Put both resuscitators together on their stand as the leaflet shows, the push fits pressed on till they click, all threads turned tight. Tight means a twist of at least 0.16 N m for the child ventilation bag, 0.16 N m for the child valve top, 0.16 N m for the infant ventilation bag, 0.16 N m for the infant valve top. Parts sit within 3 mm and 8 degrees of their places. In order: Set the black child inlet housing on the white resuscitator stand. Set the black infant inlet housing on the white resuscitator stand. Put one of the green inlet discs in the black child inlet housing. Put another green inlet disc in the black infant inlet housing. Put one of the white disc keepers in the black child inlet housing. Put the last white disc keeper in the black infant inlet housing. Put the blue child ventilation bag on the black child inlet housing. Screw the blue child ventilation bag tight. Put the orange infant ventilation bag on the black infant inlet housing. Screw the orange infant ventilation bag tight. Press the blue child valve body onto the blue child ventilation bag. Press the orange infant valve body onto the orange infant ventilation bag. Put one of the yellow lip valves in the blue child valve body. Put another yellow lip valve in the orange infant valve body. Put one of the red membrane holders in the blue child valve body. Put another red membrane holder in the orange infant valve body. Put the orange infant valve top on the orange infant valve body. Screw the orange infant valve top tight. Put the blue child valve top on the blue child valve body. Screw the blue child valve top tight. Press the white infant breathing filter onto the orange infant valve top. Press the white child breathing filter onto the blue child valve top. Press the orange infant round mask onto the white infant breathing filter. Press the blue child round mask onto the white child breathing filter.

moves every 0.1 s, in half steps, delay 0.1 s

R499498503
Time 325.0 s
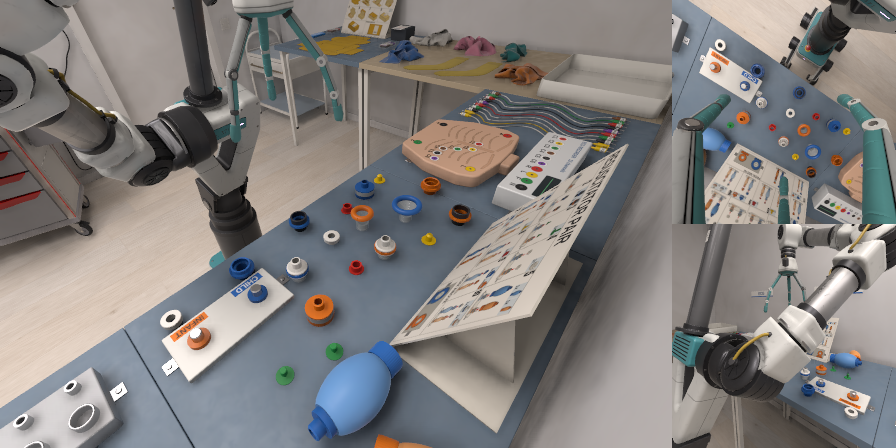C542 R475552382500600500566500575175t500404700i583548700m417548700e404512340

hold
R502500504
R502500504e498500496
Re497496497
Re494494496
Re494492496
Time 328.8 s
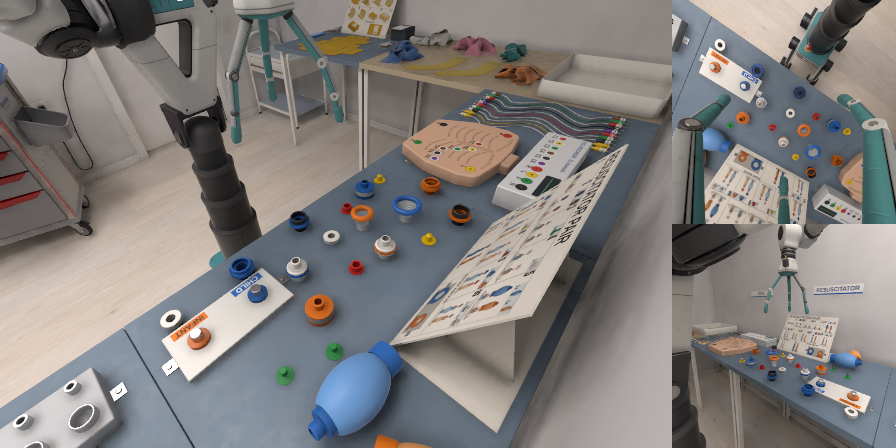C542 R475552382500600500566500576175t500404700i583548700m417548700e397469341

Re504470494
Re504472494
Re504472494
Re504474494
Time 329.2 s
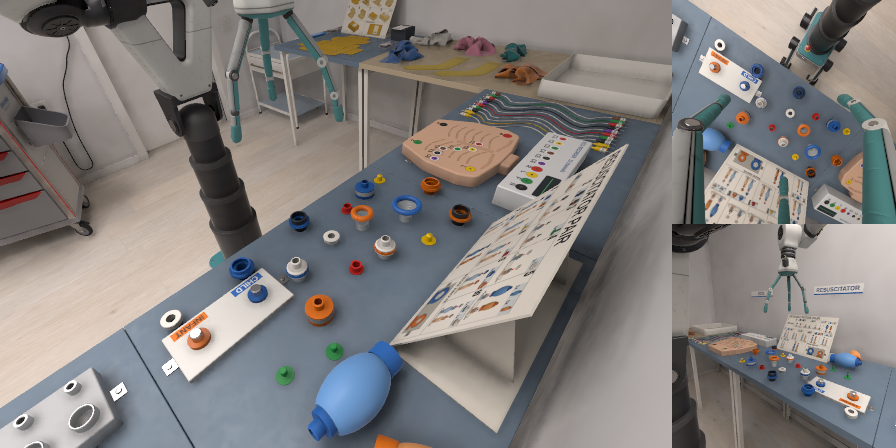C542 R475552382500600500566500576175t500404700i583548700m417548700e398464341

Re504476494
Re504480494
R499496503e504484494
Re502486495
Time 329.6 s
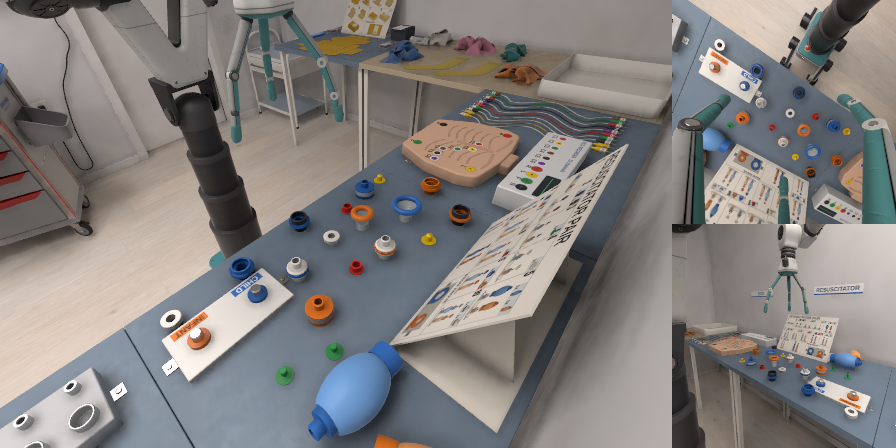C542 R475552382500600500566500576175t500404700i583548700m417548700e400459340

Re502488495
hold
Re500492496
hold
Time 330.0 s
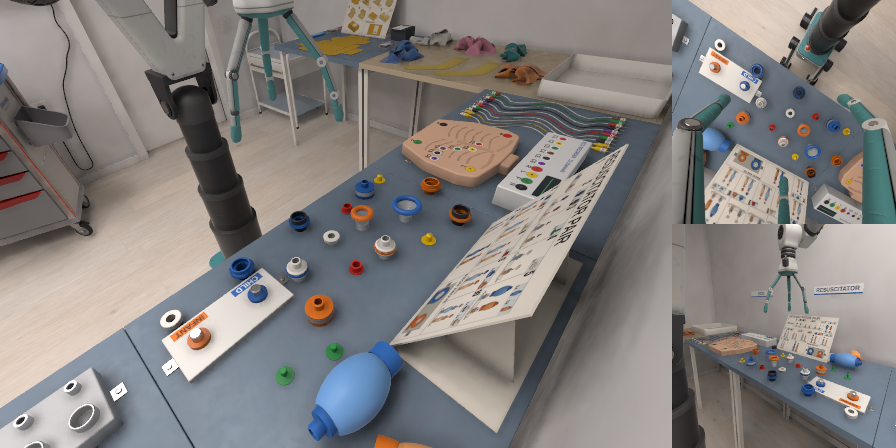C542 R475552382500600500566500576175t500404700i583548700m417548700e401456340

Re498492496
hold
hold
hold
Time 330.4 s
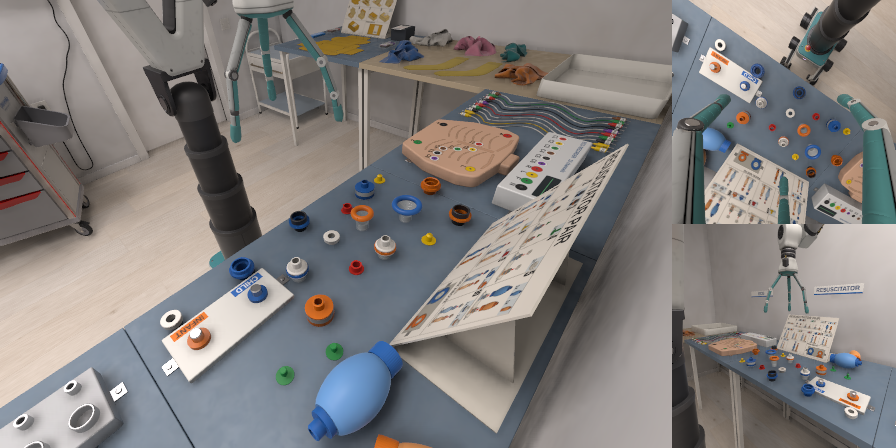C542 R475552382500600500566500576175t500404700i583548700m417548700e401455339

hold
B501503500
B503513500
B507527500
B510542500
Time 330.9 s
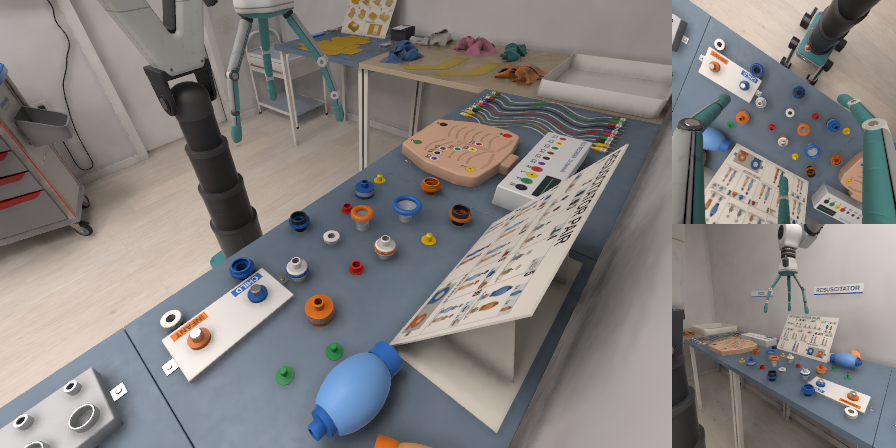C542 R475552383500600501566499576175t500404700i583548700m417548700e403455341

B513552500
B514556500
B514554500
B512547500
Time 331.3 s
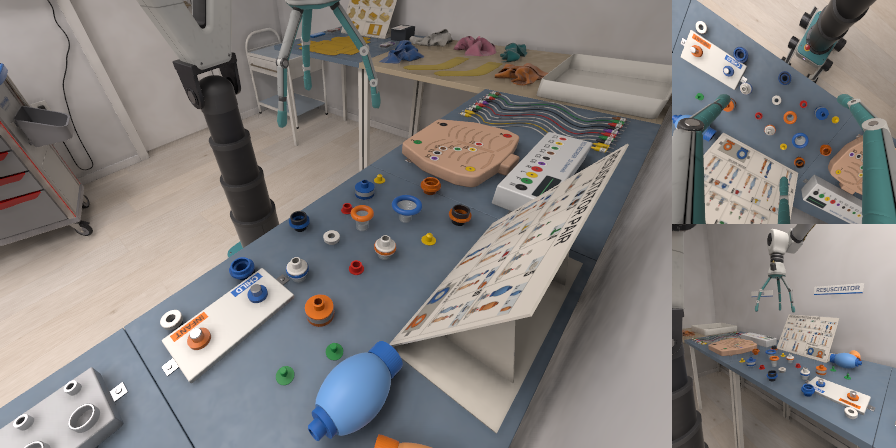C542 R495552396500600500566500576175t500404700i583548700m417548700e423454354

B509535500
B506521501
hold
hold
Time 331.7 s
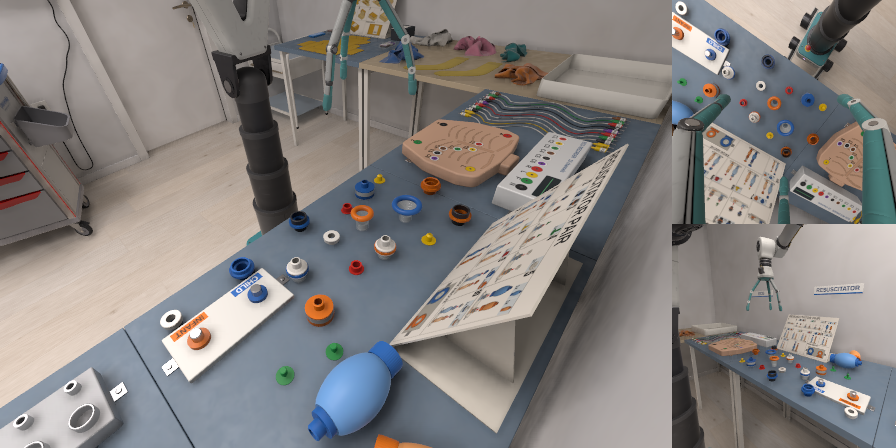C542 R510552408499600500565501576175t500404700i583548700m417548700e434455362

hold
hold
hold
hold
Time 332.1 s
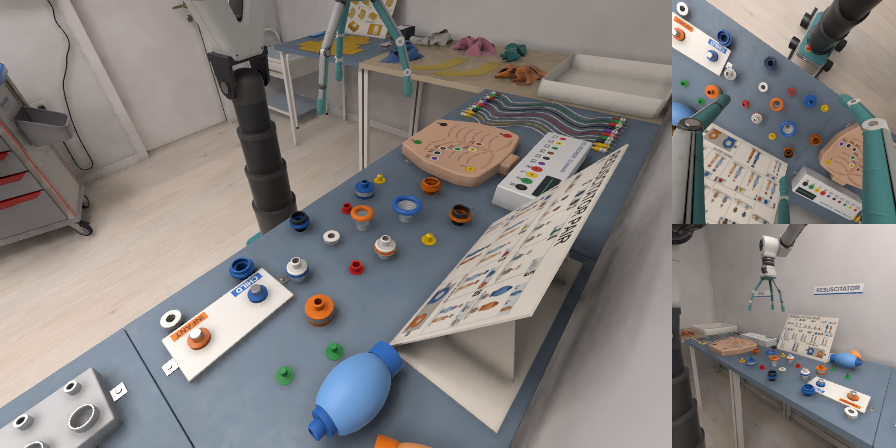C542 R507552404500600501566499576175t500404700i583548700m417548700e433455361

hold
hold
hold
hold
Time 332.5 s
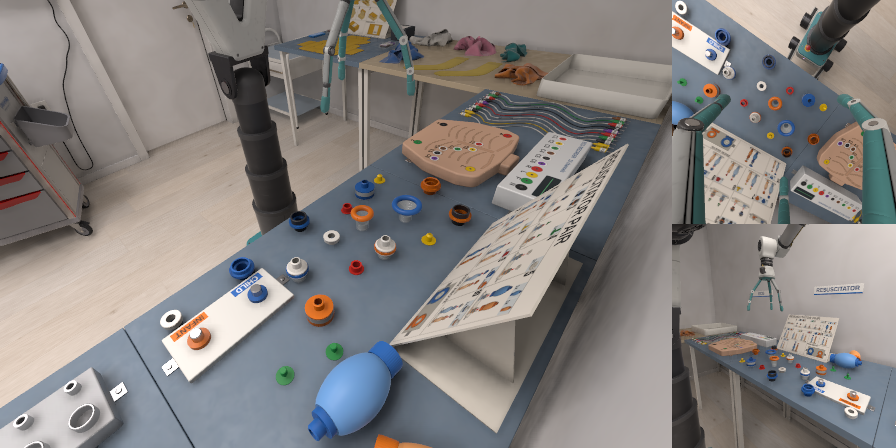C542 R509552406500600500565500576175t500404700i583548700m417548700e435455363

R496500500 B500500500
R482516499t500506500i495497500m505497500
R466534498500496500500t500512500i490494500m510494500
R446564496500486500500t500512500i490494500m510494500
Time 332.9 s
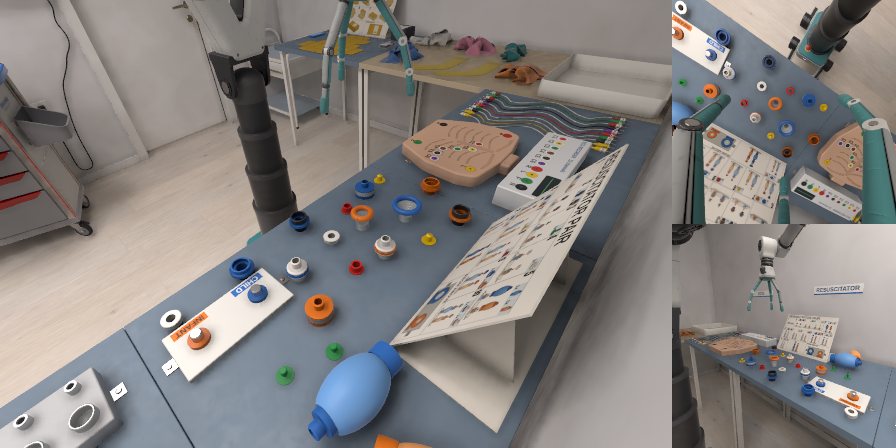C542 R508553406500600500565500576175t500405700i582547700m418547700e434455362

R432586492500472500500t500511500i491495500m509495500
R428600491500454500500t500511500i490495500m510495500
R428604491500442500500t500511500i490495500m510495500
R430604492498434501500t500511500i491495500m509495500e466554474
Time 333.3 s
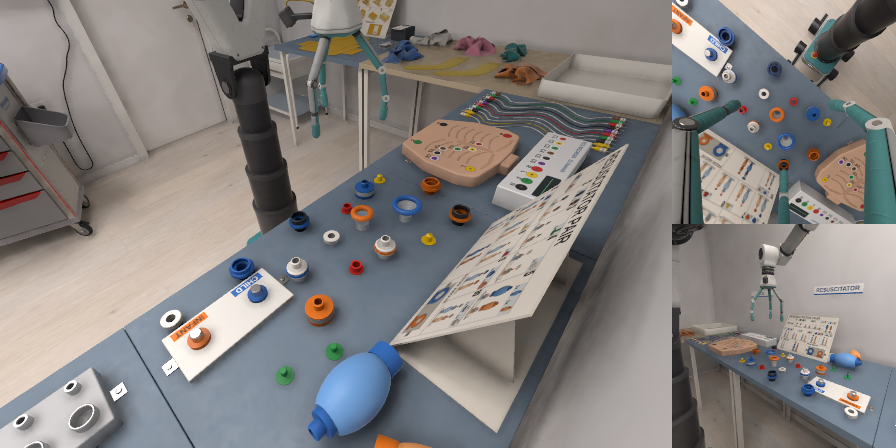C542 R498566404500600500554499584144t500422700i568539700m432539700e429462358

R433602493498430501500t500511500i491494500m509494500e470552478
R433602493498428501500t500511500i491494500m509494500e465568476
R433606493500430500500t500511500i490494500m510494500e455584474
R432612492500440500500t500511500i490494500m510494500e449598475
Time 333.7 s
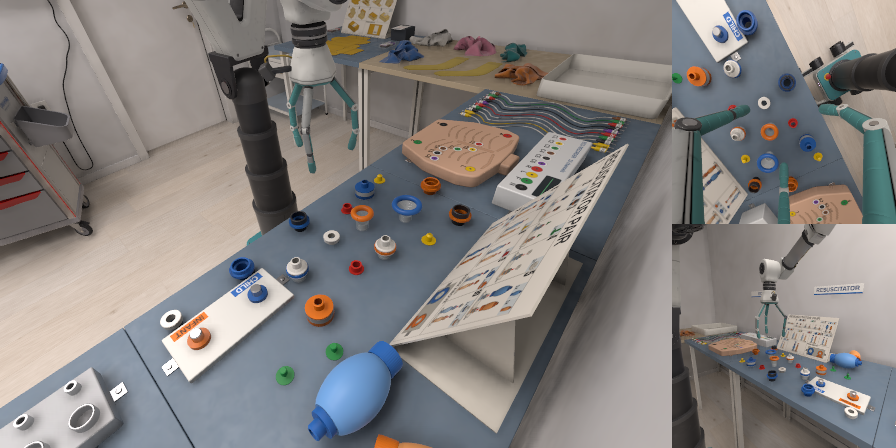C542 R486584402500600500517500599115t500437700i556532700m444532700e424471354

R432616492500452500500t500511500i490494500m510494500e443598478
R437616492500470500500t500512500i490494500m510494500e451592485
R447610494500484500500t500512500i490494500m510494500
R462594498t500512500i490494500m510494500e467576495
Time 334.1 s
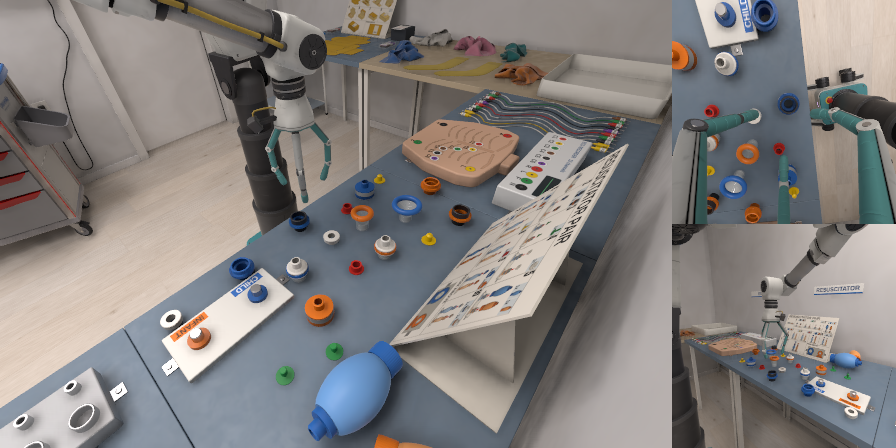C542 R475603400500600501486499599086t500452700i543525700m457525700e416488350

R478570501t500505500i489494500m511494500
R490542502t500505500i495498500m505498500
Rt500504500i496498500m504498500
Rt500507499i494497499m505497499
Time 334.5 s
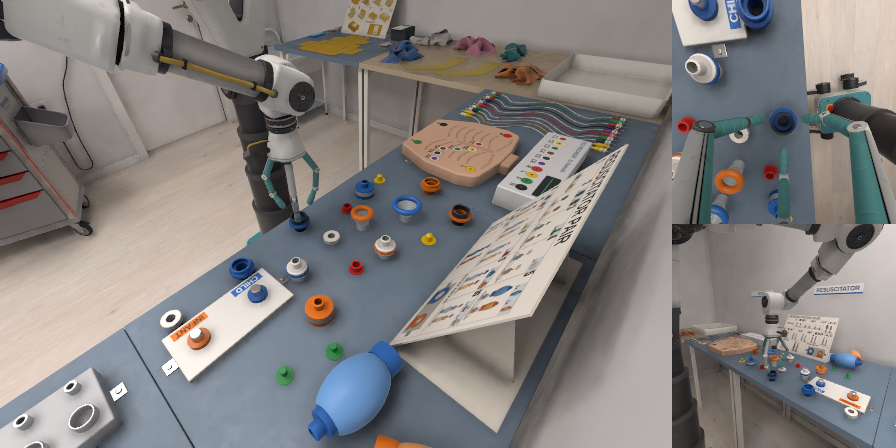C542 R470617399500600501484499599061t500462700i531518700m469518700e413498350

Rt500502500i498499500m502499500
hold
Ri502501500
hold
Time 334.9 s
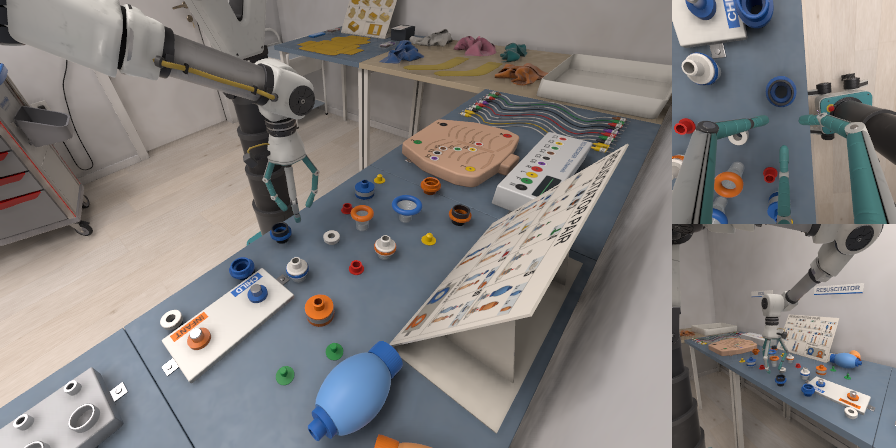C542 R470618399500600501484499599054t500467700i528517700m471517700e413499350

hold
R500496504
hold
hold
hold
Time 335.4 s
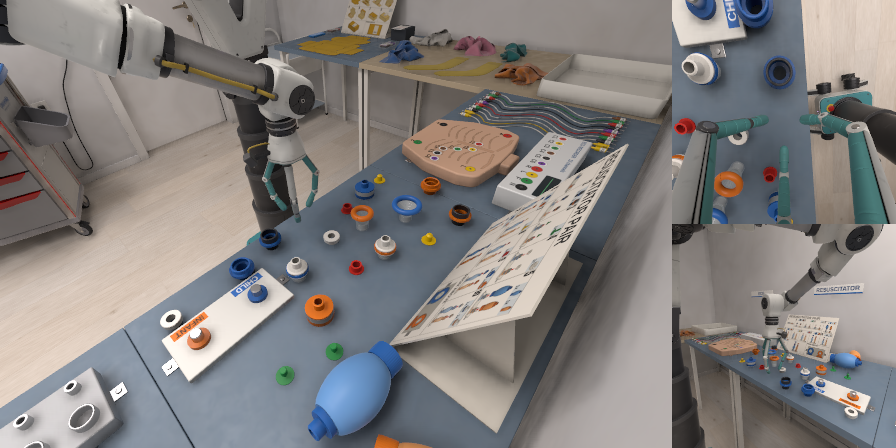C542 R470618399500600501484499599055t500466700i529517699m471517700e413499350

R486498489
R470498474
R456500463e420504497
R451500461499500498500e406512501
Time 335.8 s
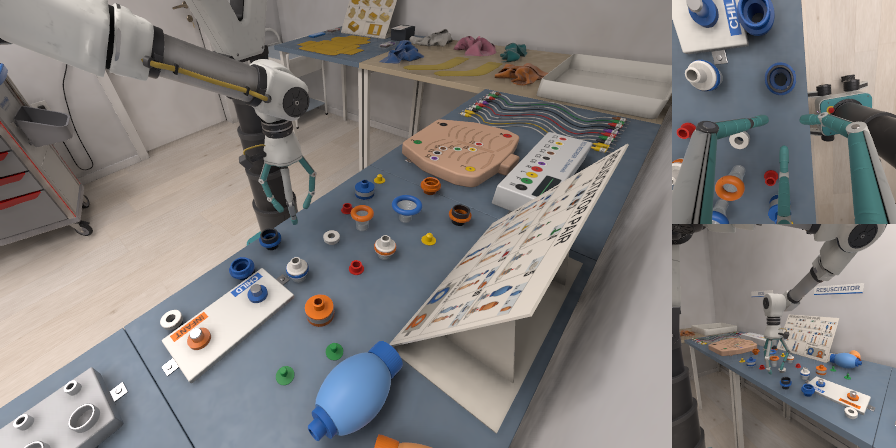C542 R467618397500600501484499599055t500466700i529517699m471517700e410498349

R451502461
R453500460
R455500459498500501500
R457500460
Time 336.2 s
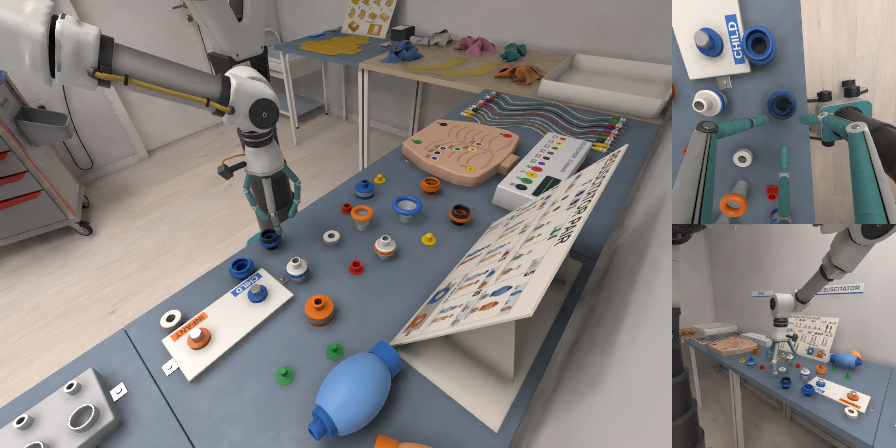C542 R459618389501600500484500599055t500466700i529517699m471517700e396500350

R470500472
hold
hold
hold
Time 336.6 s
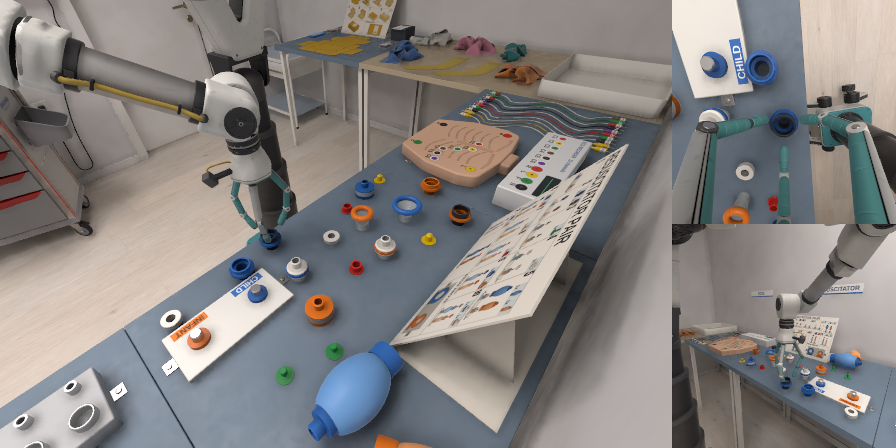C542 R454619384500600500484500599055t500466700i529517699m471517700e387499351

hold
R499510503t500502499i498499499m503498499
R499522503t500507498i492495498m509495498
R499528503t500505500i496498500m504497500
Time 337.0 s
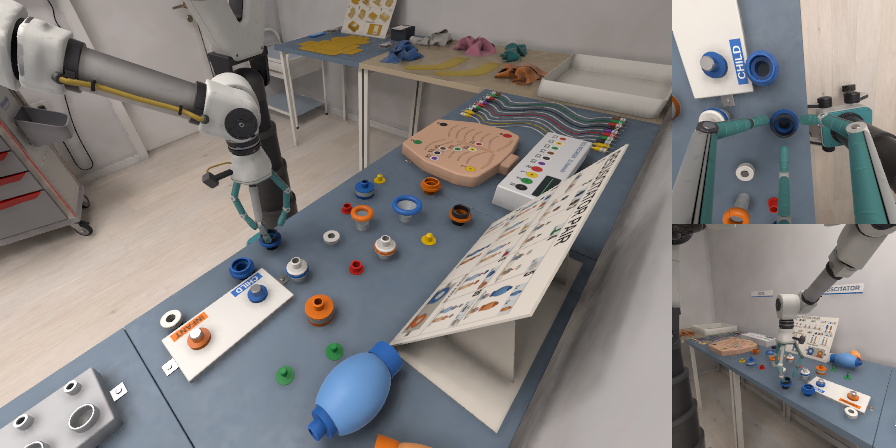C542 R454620384500600500484500599052t500468699i528517699m473516699e387499351

R500522504t500503501i498498501m503498501
R499512503t500503501i498499501m502498501
Rt500505500m504498500
Rt500505500i496498500m505497500
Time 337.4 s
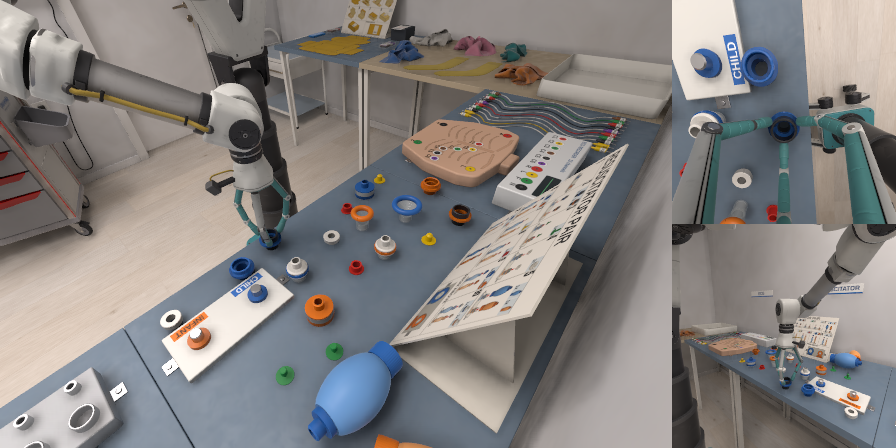C542 R454623384500600500484500599040t500474700i523513699m478512700e389501350

Rt500501500i496498500m501500500
Rt500503499i497498499m504497499
Rt500510497i489494497m512493496
Rt500513496i486492495m516491494
R501496502m515491495
R500480500t500511497
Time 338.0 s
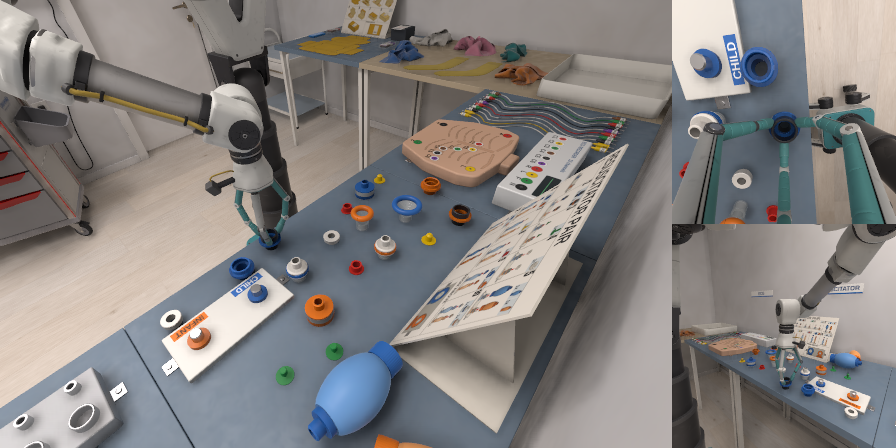C542 R454623384500600500484500599035t500477699i522513699m480512699e389501350

R501462493
R499448470e459472506
R498446444e451470509
R497452418
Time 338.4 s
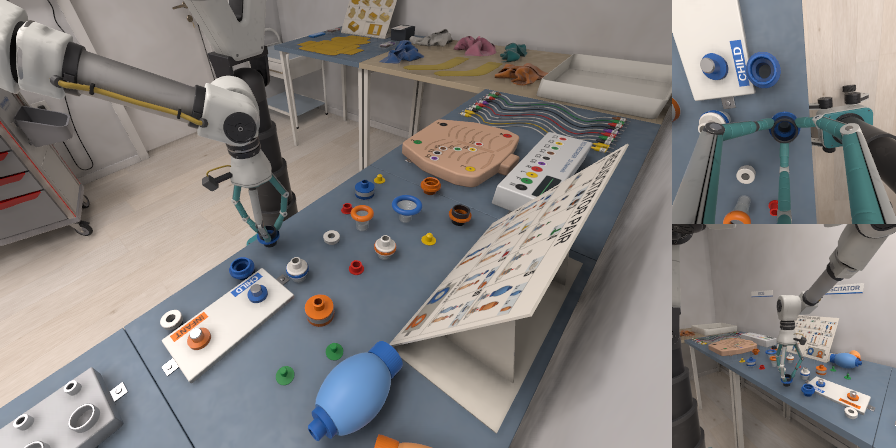C542 R454619382500600500484500599035t500477699i521513699m480512699e386499351

R495460399
R496468385
R497474383
R496482392
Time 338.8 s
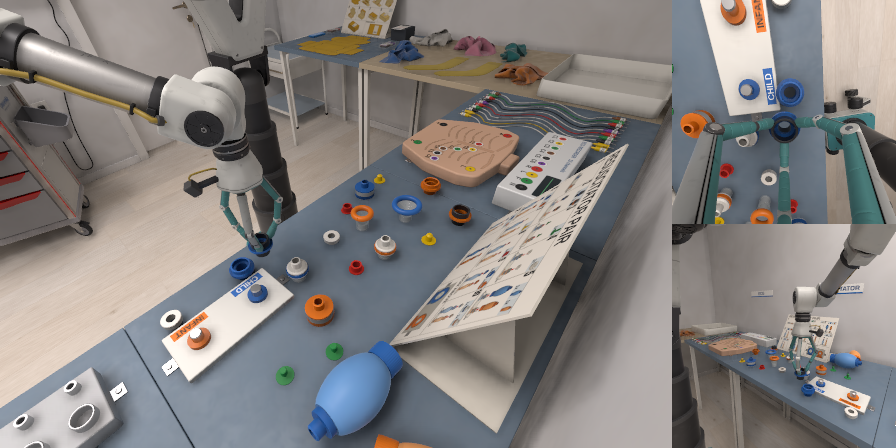C542 R454612366500600500484500599035t500477699i521513699m480512699e378495353

R497492407
R499508435
R499518461
R499518483
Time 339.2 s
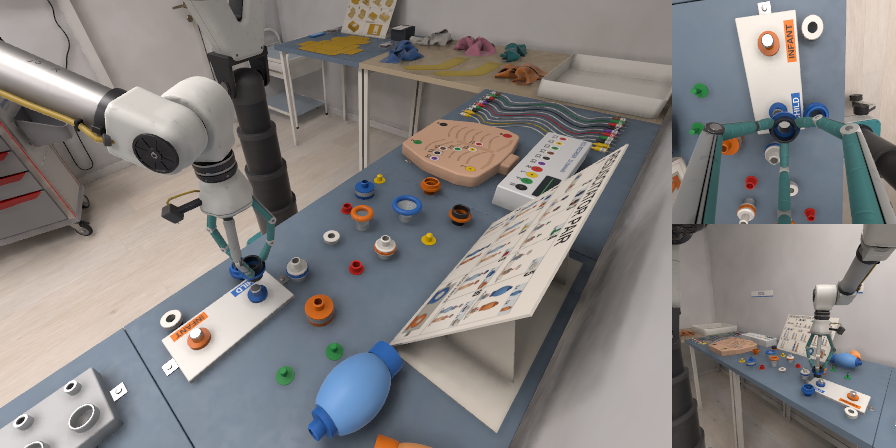C542 R453611349500600500484500599035t500477699i521513699m480512699e375495353

hold
hold
hold
hold
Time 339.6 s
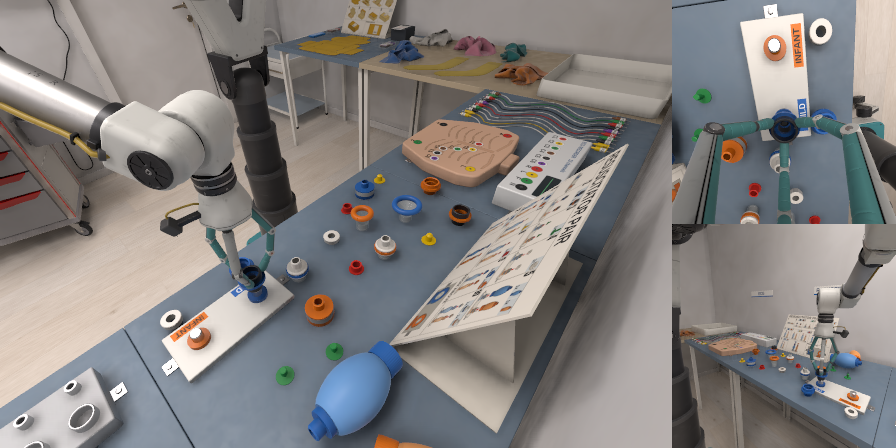C542 R453613347500600500484500599035t500477699i521513699m480512699e376496353

R502498504
R502500504e502498499
R503504503e504498498
R501508502e504498498
R501512502i485492495m514490495
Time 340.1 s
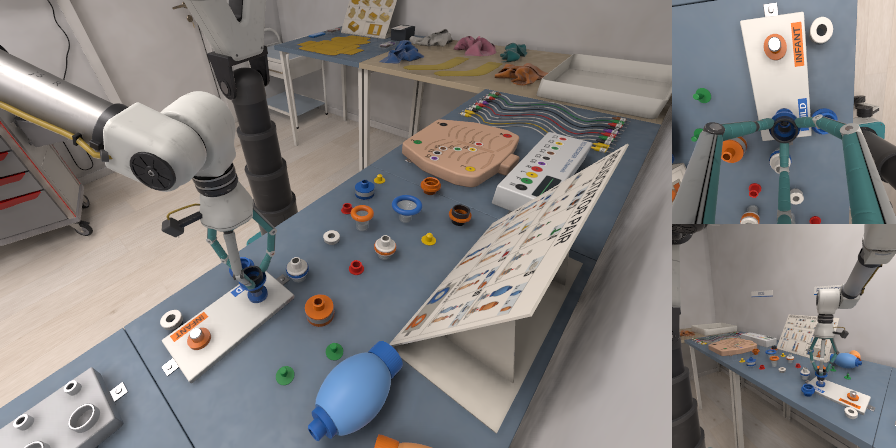C542 R454614347500600500484500599035t500477699i521513699m480512699e377496353

R499512503
R500512504
R500512504
R502512504
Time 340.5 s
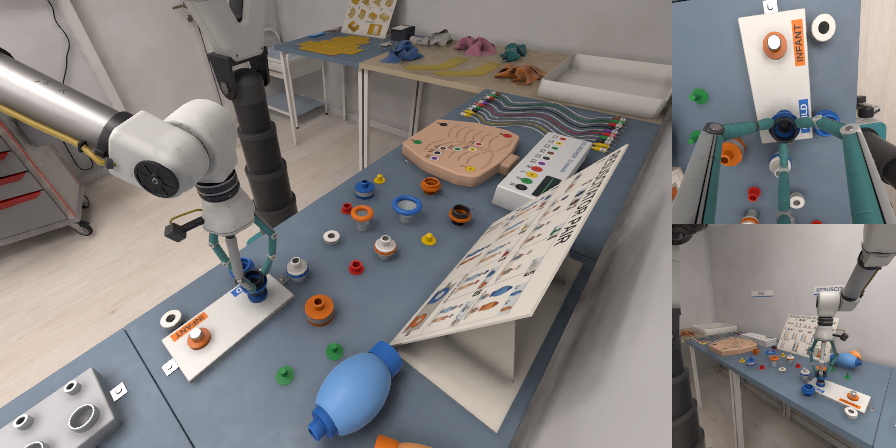C542 R454616347500600500484500599035t500477699i521513699m480512699e378496353

R501512502
R501512502
R499512503
R500514504t500512497i484491495m516489494
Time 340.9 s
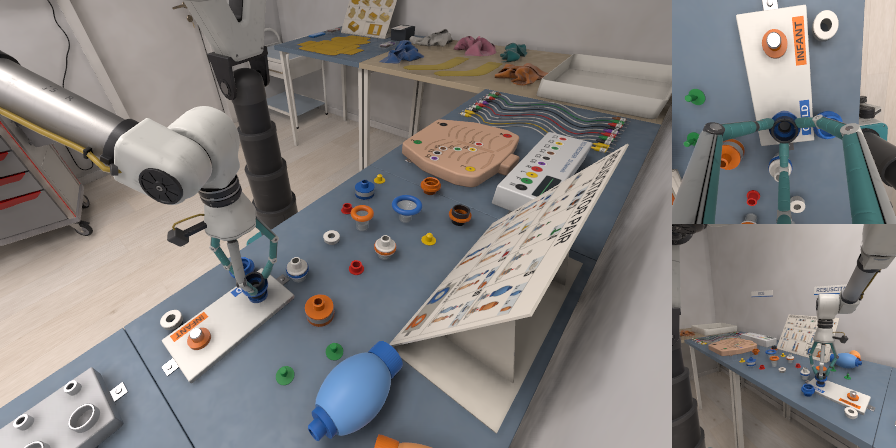C542 R454618347500600500484500599034t500477699i521513699m480512699e379497352

R500518504t500514497i481489494m518488494
R499522503t500515496i479488493m519487493
R499526503t500516495i480488494m520488493
R500498500
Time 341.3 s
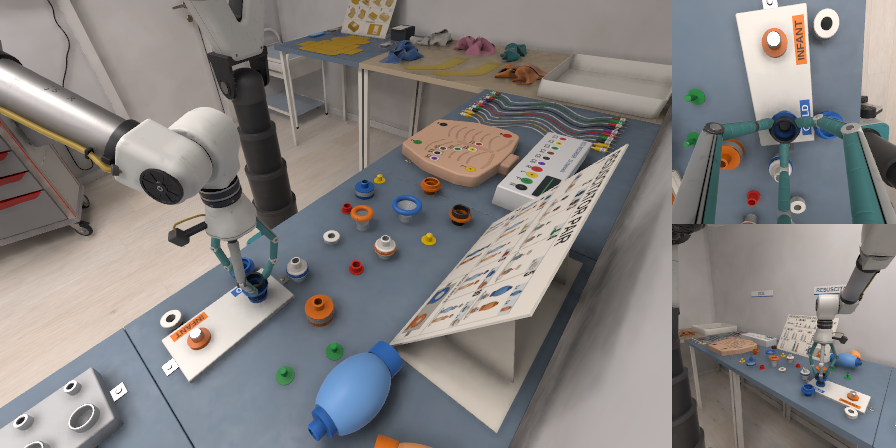C542 R454619347500600499484501599034t500477699i522512698m481511698e380497352

R501496502
hold
hold
hold
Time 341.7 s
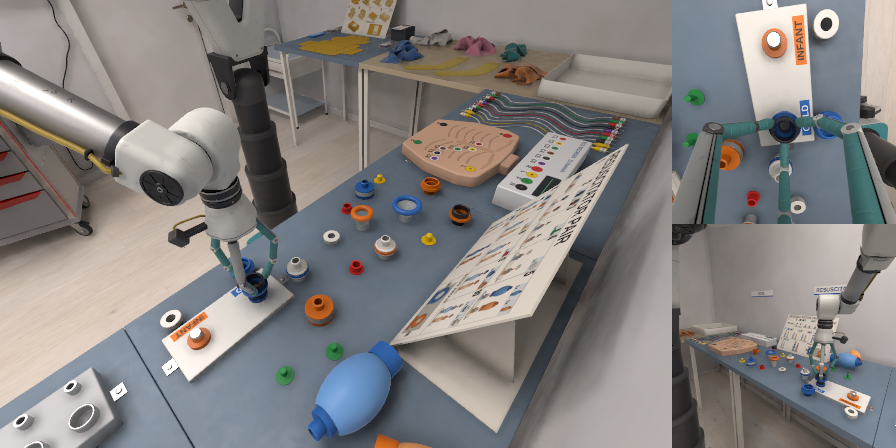C542 R454619347500600500484500599034t500477698i522513698m481512698e379497352

hold
R500496504
R500492504
hold
hold
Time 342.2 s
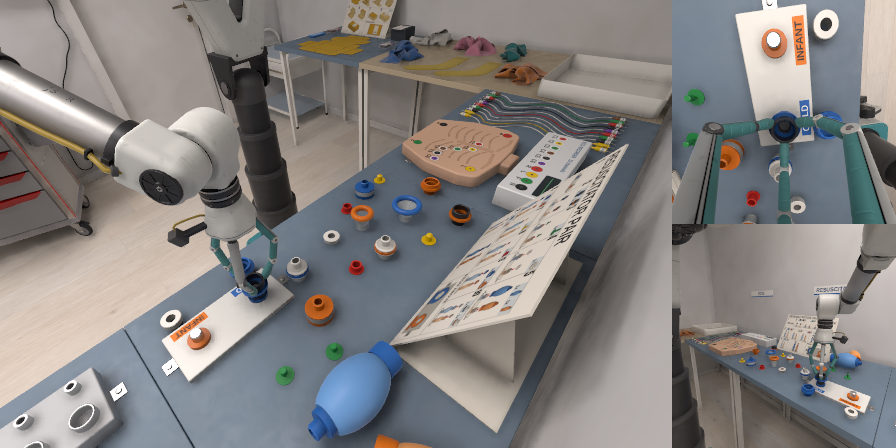C542 R454619347500600500484500599034t500477698i522512699m481512699e379497352

hold
Rt500508498i490494497m511494497
Rt500501500i499500500m501500500
Rt500499500i501500500m499500500
R502492504t500499500i501501500m499501500
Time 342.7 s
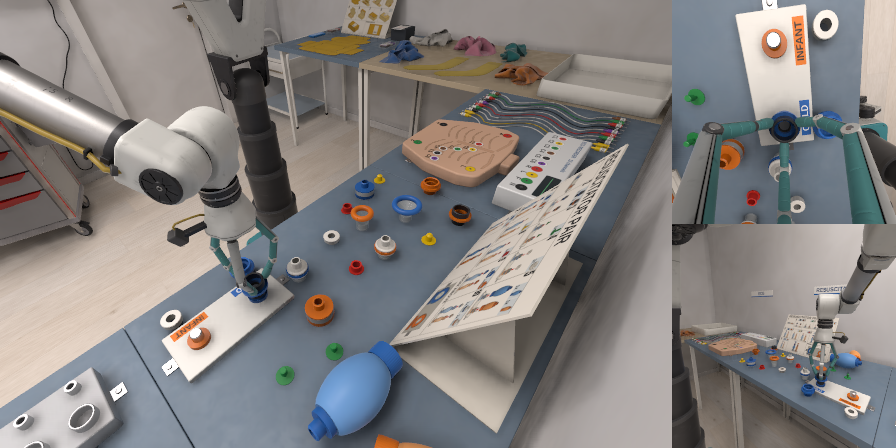C542 R454618347500600500484500599037t500476699i523513699m480512699e379497352

R507480506t500498500i501501500m498501500
R516468510t500501500i499500500m500500499
R541466523t500495500i504502500m495503500
R569472534t500494500i505503500m493504500
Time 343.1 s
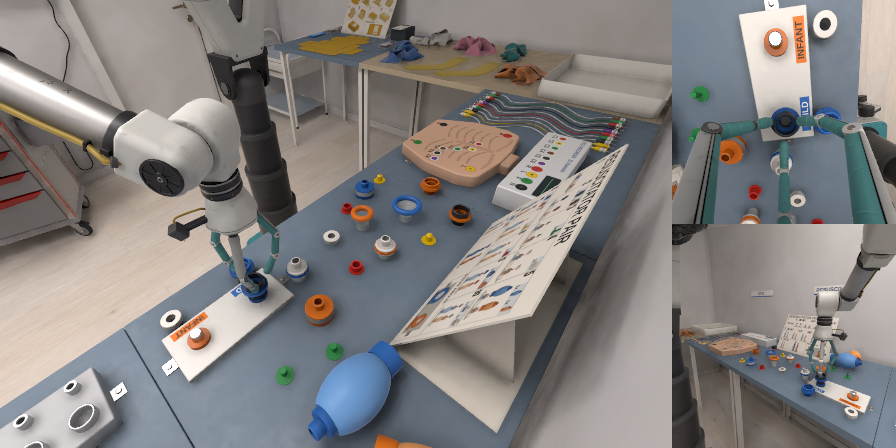C542 R455615347500600500484500599039t500474699i524514699m479513699e379497352

R596480546t500493501m493504501e586496482
R614488551e606494482
R621492557
R623494558t500499500m499500500
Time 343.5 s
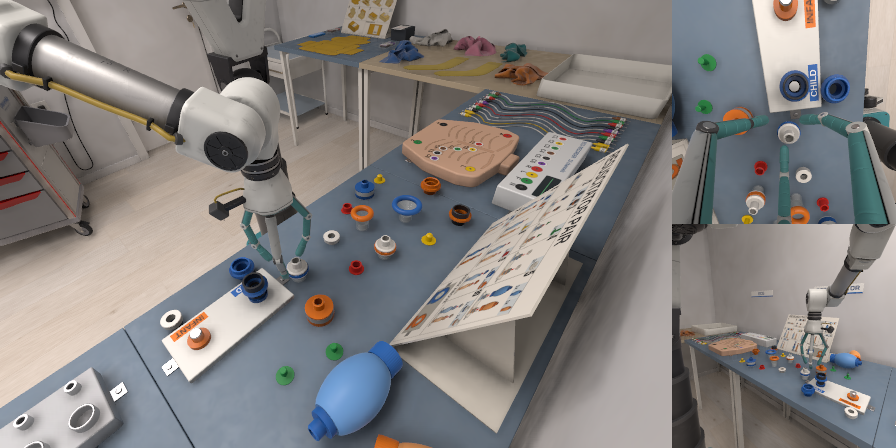C542 R471612355500600500484500599054t500467700i529517699m472517700e392495350

R623496558
R622496559
R622498559
R622498559
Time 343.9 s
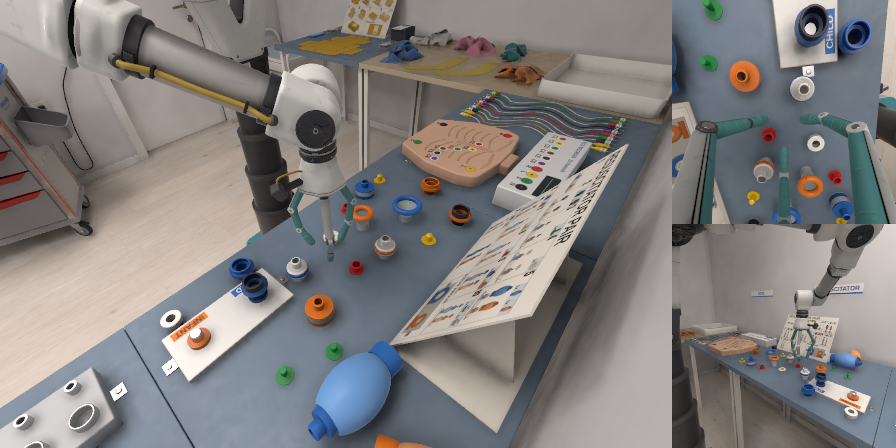C542 R492612364500600500484500599055t500466700i529517699m471517700e413496350

R623500558e618514527
R623498558
R623500558
R622500559
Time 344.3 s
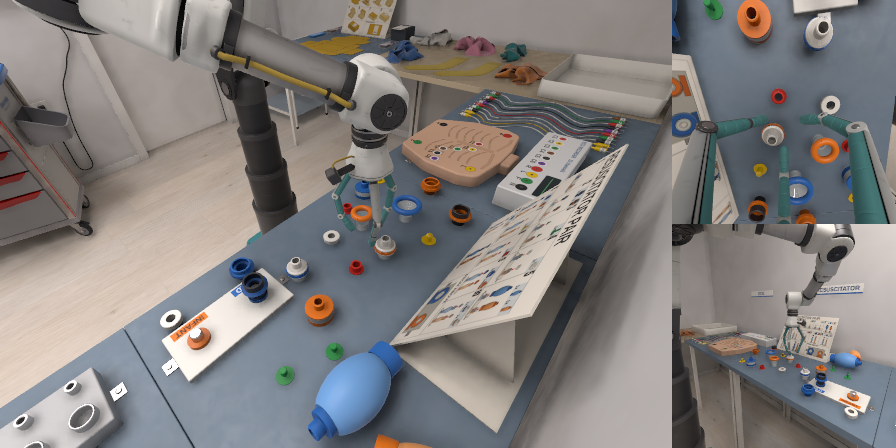C542 R513612373499600500484500599055t500466700i529517699m471517700e434499354

R622500559
R622502559
R623502558
R623504558
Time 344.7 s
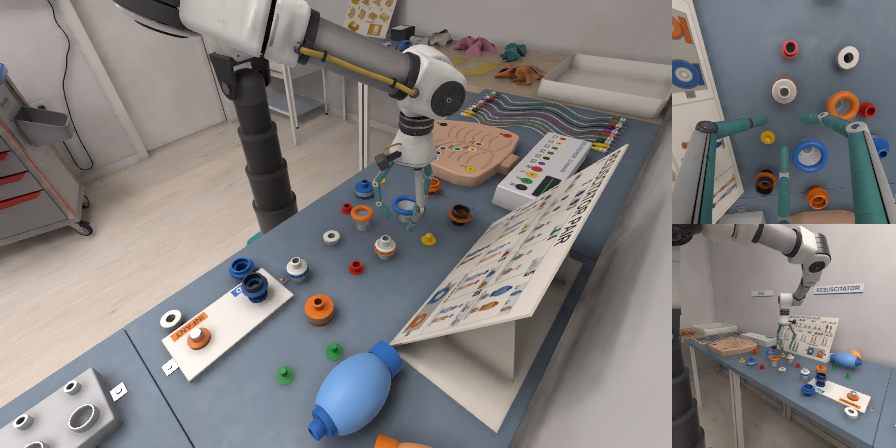C542 R534613383499600500484500599055t500466700i529517699m471517700e453503363

R621504557
R621504557
R613508554
R605512551
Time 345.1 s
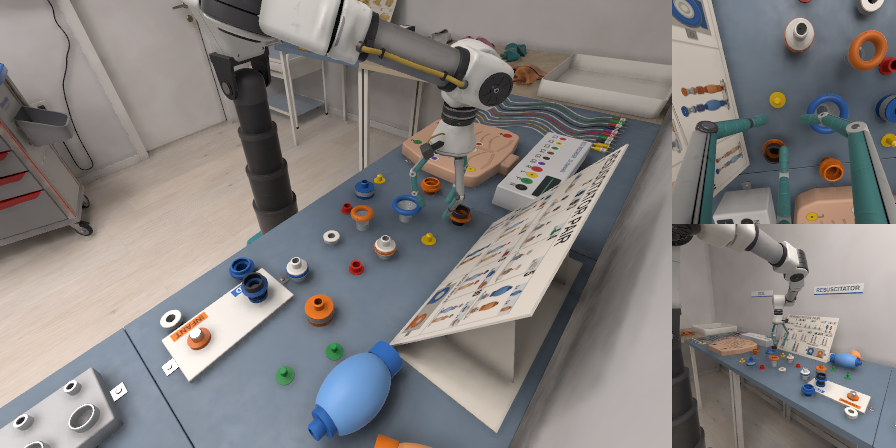C542 R555614392499600500484500599055t500466700i529517699m471517700e471508378

R579520538
R552524527
R526520512
hold
